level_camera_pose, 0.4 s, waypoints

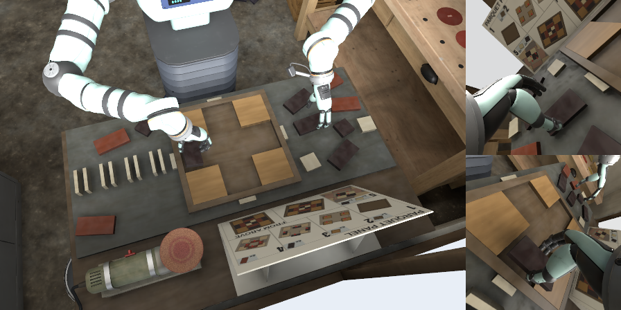R -91 782 371, -22 96 -17, 93 26 26, 45, tips 13 8 105, 20 66 106, 5 65 105. L 276 783 490, 0 100 0, -37 0 93, 64, tips 13 -1 105, 20 -78 105, 5 -77 105. Base. Camera 861, 3 91 41, 100 -3 0
R477696343478596483593526526045t500500500i500500500m500500500 L569696373500600500463500593064t500500500i500500500m500500500 B500500500

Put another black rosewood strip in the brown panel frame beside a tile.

R478695344478596482593527526030t499511499i499494499m500493498 L570696373500600500463500593064
